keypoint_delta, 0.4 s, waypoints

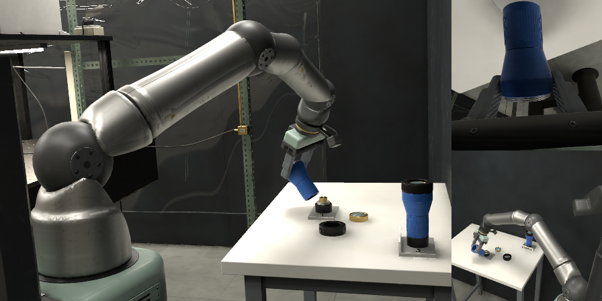R 156 302 1450, -25 88 40, -73 10 -68, 57. Base. Camera 410, -1 16 99, 100 7 0

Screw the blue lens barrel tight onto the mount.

R553510423482432559475422604 B500500500
